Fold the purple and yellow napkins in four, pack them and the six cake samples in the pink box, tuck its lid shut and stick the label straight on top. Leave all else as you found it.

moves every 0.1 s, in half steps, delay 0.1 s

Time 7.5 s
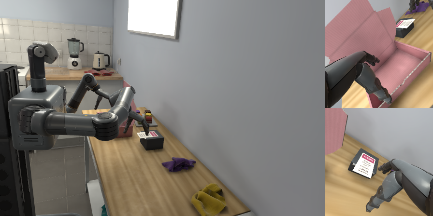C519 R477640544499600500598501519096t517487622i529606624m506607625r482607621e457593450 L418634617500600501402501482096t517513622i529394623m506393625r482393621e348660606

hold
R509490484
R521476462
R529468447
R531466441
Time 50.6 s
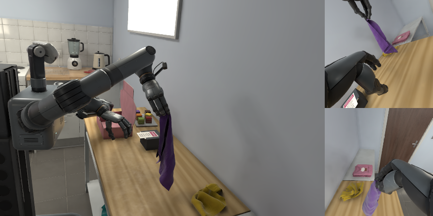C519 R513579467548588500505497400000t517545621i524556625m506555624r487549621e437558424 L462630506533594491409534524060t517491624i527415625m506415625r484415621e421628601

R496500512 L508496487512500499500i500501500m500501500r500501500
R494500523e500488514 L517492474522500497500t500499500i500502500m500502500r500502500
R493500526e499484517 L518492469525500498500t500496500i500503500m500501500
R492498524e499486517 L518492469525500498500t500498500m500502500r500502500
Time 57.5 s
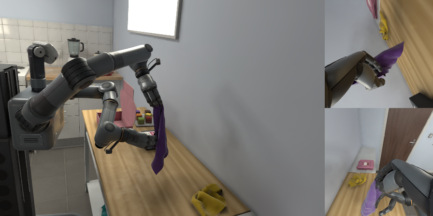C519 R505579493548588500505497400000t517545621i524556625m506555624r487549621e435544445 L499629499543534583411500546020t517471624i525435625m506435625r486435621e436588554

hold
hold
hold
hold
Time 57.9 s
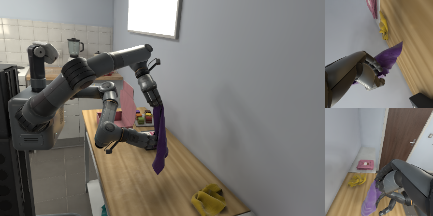C519 R505579493548588500505497400000t517545621i524556625m506555624r487549621e435544445 L499629499543534583411500546020t517471624i525435625m506435625r486435621e436588554

hold
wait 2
L500502500508502494500
L500502500516502492500m500501500r500501500
L499504503518500491500
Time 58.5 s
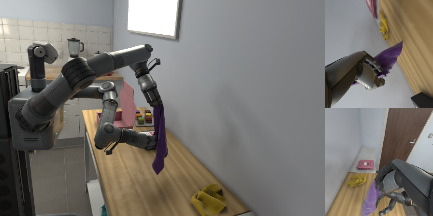C519 R505579494548588500505497400000t517545621i524556625m506555624r487549621e435544445 L500629499545529584412500547020t517471624i525435625m506435625r486435621e436588553

L499504503518500491500t500499500
L499504503518500491500
L499504503518500491500i500501500
L499504503519500489500
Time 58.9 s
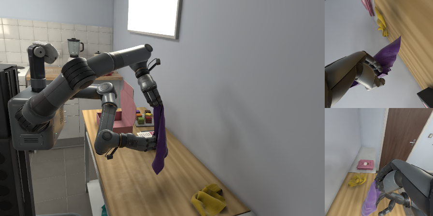C519 R505579494548588500505497400000t517545621i524556625m506555624r487549621e435544445 L500629500546515588411500547019t517471624i525435625m506436625r486435621e436588550

L501504502519500489500m500501500e495498482
L501504502518500491500
L499504503518500491500t500499500r500503500
L499504503518500491500r500501500e498512489
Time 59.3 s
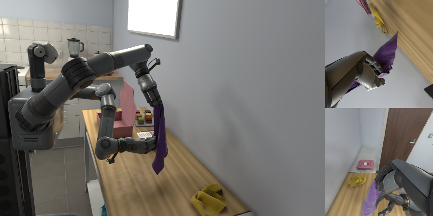C519 R505579493548588500505497400000t517545621i524556625m506555624r487549621e435543445 L500629500547498588412500547018t517470624i525436625m506436625r486436621e435589546

L501502504518500491500m500501500r500502500e502526499
L501504504518500491500i500501500r500499500e502534499
L502504503516500492500e503526501
L501502502511500495500
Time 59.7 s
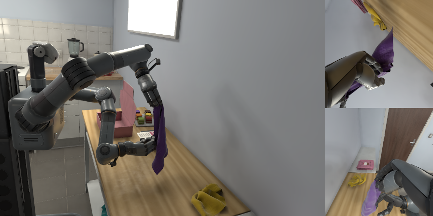C519 R505579494548588500505497400000t517545621i524556625m506555624r487549621e435544445 L500629501546483587411500547016t517470624i525437625m506437625r486437621e435593544

hold
L497500499
hold
hold
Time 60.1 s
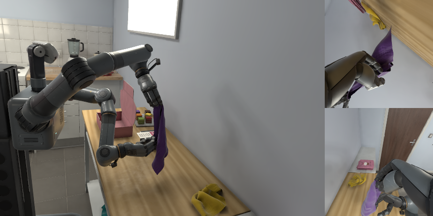C519 R505579494548588500505497400000t517545621i524556625m506555624r487549621e435543445 L500629501545480587411500546016t517470624i525437625m506437625r486436621e435595544

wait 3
L502498503e503508508
L503496508e506510513
L504496509e506512513
L503494508e505510511
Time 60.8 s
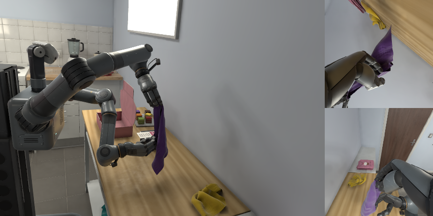C519 R505579493548588500505497400000t517545621i524556625m506555624r487549621e435544445 L500629502546480587411500547016t517470624i525437625m506437625r486436621e435596546

L503496508
L503496508
hold
hold
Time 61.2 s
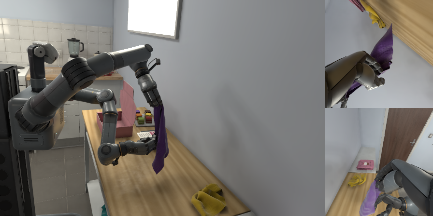C519 R505579493548588500505497400000t517545621i524556625m506555624r487549621e435544445 L501628503546480587411500547016t517470624i525437625m506437625r486436621e436597548

L500500500
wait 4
L497498502
L495498503
L493498504
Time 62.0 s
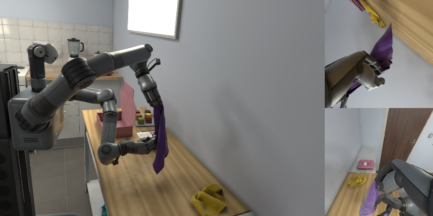C519 R505579493548588500505497400000t517545621i524556625m506555624r487549621e435544445 L501628504546480587411500546016t517470624i525437625m506437625r486436621e436597549

L493498504
L493498504
L493498504
hold
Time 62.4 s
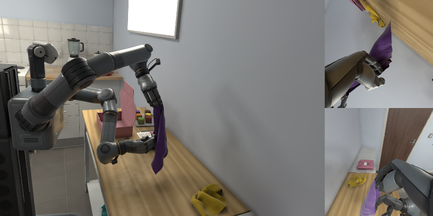C519 R505579494548588500505497400000t517545621i524556625m506555624r487549621e435544445 L499628505546480587412500547016t517470624i525437625m506437625r486436621e436596550

L498498501
hold
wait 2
L501500502500502500500
L499500503500510500500
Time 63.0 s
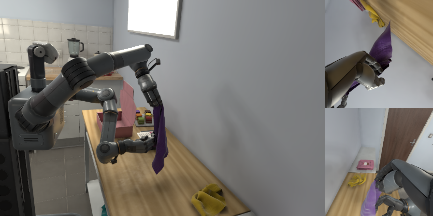C519 R505579494548588500505497400000t517545621i524556625m506555624r487549621e435544445 L499627505546480587411500546016t517470624i525437625m506437625r486436621e436596550

L496500505500520500500
L494500506500526500500
L497498507500526500500
L501498509499526498500
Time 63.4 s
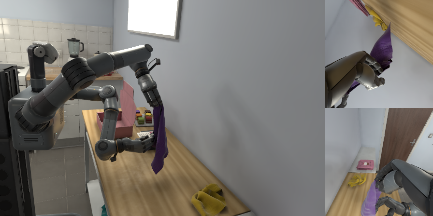C519 R505579493548588500505497400000t517545621i524556625m506555624r487549621e435544445 L499628506557479580418500558016t517470624i525437625m506437625r486436621e437593556

L505496511499526498500e499468539
L504496514500526500500
L506496516500526500500
L506496516500526500500
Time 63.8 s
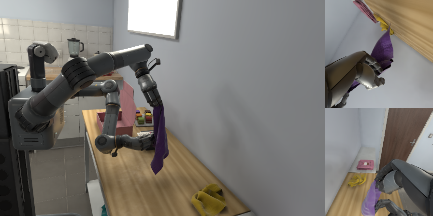C519 R505579493548588500505497400000t517545621i524556625m506555624r487549621e435543445 L500627507571479567432500573016t517470624i525437625m506437625r486436621e437587565

L504496514500524500500
L503498508500514500500
hold
hold
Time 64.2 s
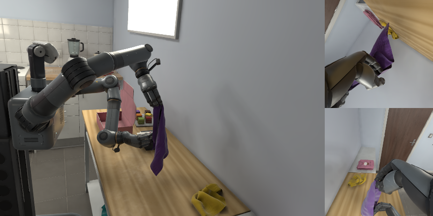C519 R505579494548588500505497400000t517545621i524556625m506555624r487549621e435543445 L502626510581480555444500583016t517470624i525437625m506437625r486436621e436582573

L500500500500500500500
hold
hold
hold
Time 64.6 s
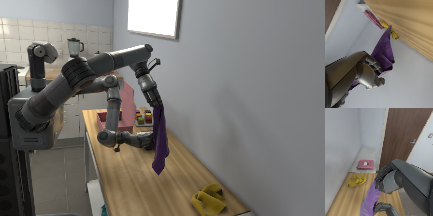C519 R505579493548588500505497400000t517545621i524556625m506555624r487549621e435543445 L502626510581480554444500583016t517470624i525437625m506437625r486436621e436582573

hold
hold
hold
hold
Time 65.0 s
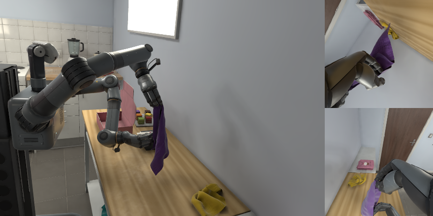C519 R505579493548588500505497400000t517545621i524556625m506555624r487549621e435543445 L502626510581480554444500583016t517470624i525437625m506437625r486436621e436582573

hold
L501498497
L507498488
L514500478
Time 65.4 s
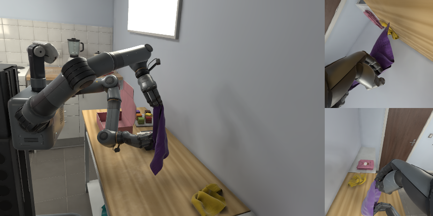C519 R505579494548588500505497400000t517545621i524556625m506555624r487549621e435543445 L502626510581480554444500583016t517470624i525437625m506437625r486436621e436582573

L517502474
L517502474e502502477
L509500484
L501498494
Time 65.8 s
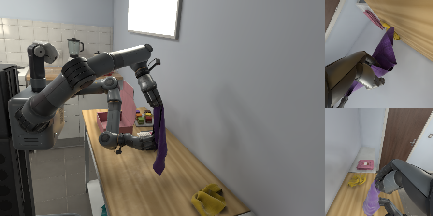C519 R505579493548588500505497400000t517545621i524556625m506555624r487549621e435544445 L505626505581479555444500583016t517470624i525437625m506437625r486436621e436584569

hold
hold
hold
hold
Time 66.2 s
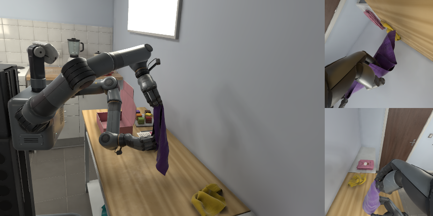C519 R505579494548588500505497400000t517545621i524556625m506555624r487549621e435544445 L505626504581479554444500583016t517470624i525437625m506437625r486436621e436584568

hold
hold
hold
hold
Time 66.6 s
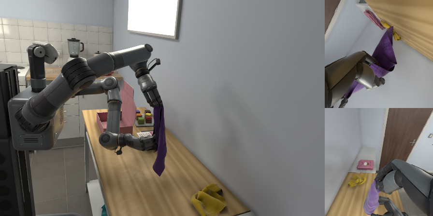C519 R505579494548588500505497400000t517545621i524556625m506555624r487549621e435544445 L505626504581479554444500583016t517470624i525437625m506437625r486436621e436584568

hold
hold
hold
hold
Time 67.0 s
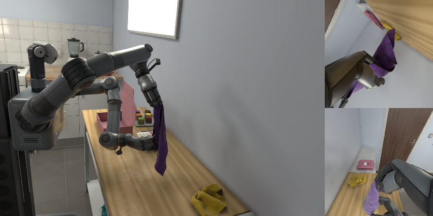C519 R505579494548588500505497400000t517545621i524556625m506555624r487549621e435544445 L505626504581479554444500583016t517470624i525437625m506437625r486436621e436584568

hold
hold
hold
hold
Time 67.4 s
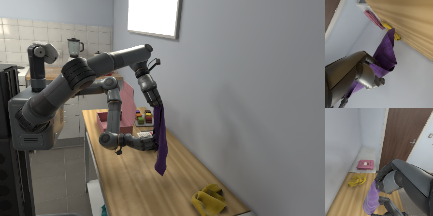C519 R505579494548588500505497400000t517545621i524556625m506555624r487549621e435544445 L505626504581479554444500583016t517470624i525437625m506437625r486436621e436584568

hold
hold
hold
L497502495
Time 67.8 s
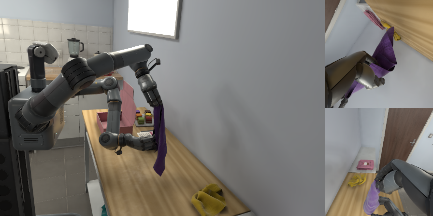C519 R505579494548588500505497400000t517545621i524556625m506555624r487549621e435544445 L505626504581479554444500583016t517470624i525437625m506437625r486436621e436584568

L492502488
L490504485
L490504485
L490504485
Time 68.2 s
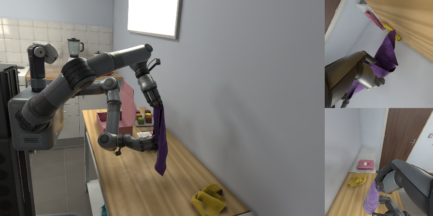C519 R505579494548588500505497400000t517545621i524556625m506555624r487549621e435544445 L504627502581480554444500583016t517470624i525437625m506437625r486436621e437584566

L490502485
L490504485
L489504488
L489504488
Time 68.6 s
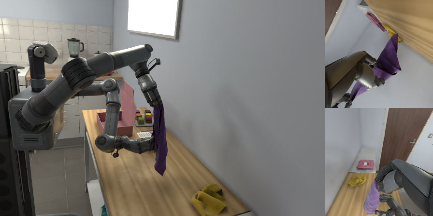C519 R505579494548588500505497400000t517545621i524556625m506555624r487549621e435544445 L502628499581479554444500583016t517470624i525437625m506437625r486436621e437586564

L491504487
L494502492
hold
hold
